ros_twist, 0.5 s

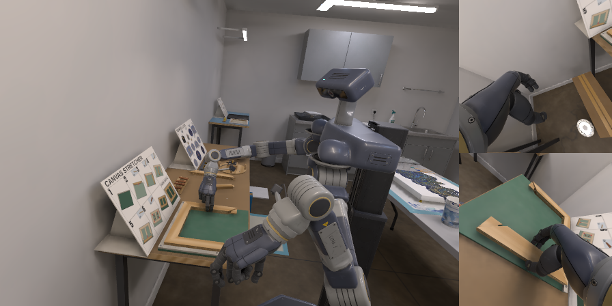R 517 4 29, 0 0 -100, -22 98 0, 34, tips 17 20 124, 24 69 125, 7 69 125, -10 43 56, -22 42 51. L 270 553 212, 1 0 -100, -92 -39 -1, 58, tips 15 -10 125, 23 -83 125, 7 -83 125, -10 -40 66, -22 -39 59. Base. Camera 216 972 626, 22 -93 -31, -96 -26 9

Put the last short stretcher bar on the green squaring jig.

right_twist: {linear: {x: 0.000, y: 0.002, z: 0.004}, angular: {x: 0.00, y: 0.00, z: 0.02}}
right_gripper: {position: 0.039}
right_thumb: {thumb_x: 0.000, thumb_y: -0.052, thumb_z: 0.013}
right_index: {index_x: 0.002, index_y: 0.030, index_z: 0.006}
right_middle: {middle_x: 0.001, middle_y: 0.026, middle_z: 0.008}
right_ring: {ring_x: 0.000, ring_y: 0.000, ring_z: 0.000}
right_little: {little_x: 0.000, little_y: 0.000, little_z: 0.000}
left_twist: {linear: {x: 0.000, y: 0.000, z: 0.000}, angular: {x: 0.00, y: 0.00, z: 0.00}}
left_gripper: {position: 0.059}
left_thumb: {thumb_x: 0.000, thumb_y: 0.000, thumb_z: 0.000}
left_index: {index_x: 0.000, index_y: 0.000, index_z: 0.000}
left_middle: {middle_x: 0.000, middle_y: 0.000, middle_z: 0.000}
left_ring: {ring_x: 0.000, ring_y: 0.000, ring_z: 0.000}
left_little: {little_x: 0.000, little_y: 0.000, little_z: 0.000}
cmd_vel: {linear: {x: 0.000, y: 0.000}, angular: {z: 0.000}}
